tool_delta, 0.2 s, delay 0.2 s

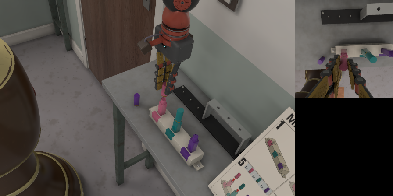R 89 570 541, 0 100 0, 54 0 -84, 16. Base. Camera 729, 5 76 65, 100 -7 0

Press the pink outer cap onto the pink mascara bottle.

R501499524500500500492 B500500500
